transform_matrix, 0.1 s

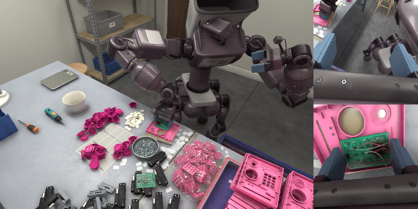R 586 -382 41, 26 -20 -94, -59 -81 1, 77. L 567 41 358, -45 -82 -37, -89 45 9, 94. Camera 1319 -506 806, -75 9 -65, 13 99 -1
right matrix: 0.764 -0.588 0.263 0.586 -0.554 -0.808 -0.198 -0.382 0.330 0.006 -0.944 0.041; gripper: 0.077
left matrix: -0.090 -0.890 -0.447 0.567 -0.367 0.447 -0.816 0.041 0.926 0.091 -0.367 0.358; gripper: 0.094

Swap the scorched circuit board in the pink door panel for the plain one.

right matrix: 0.764 -0.588 0.263 0.586 -0.554 -0.808 -0.198 -0.383 0.329 0.005 -0.944 0.067; gripper: 0.066
